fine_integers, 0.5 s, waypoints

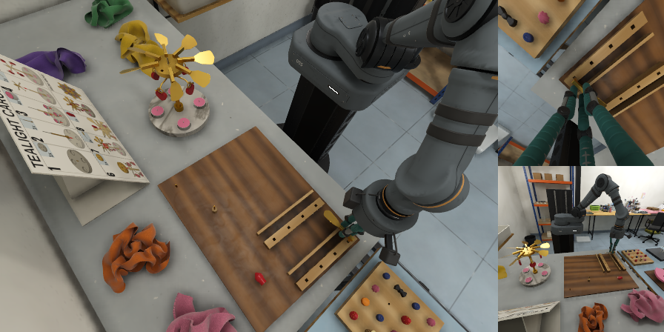R 383 389 63, 1 0 -100, 100 -5 1, 14. Base. Camera 708 309 700, -35 -29 -89, -75 66 8
38262,38887,6304,22645,21623,97,1421,0,0,0

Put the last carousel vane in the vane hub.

42266,21887,14112,15202,27409,7,765,-1,-11,0
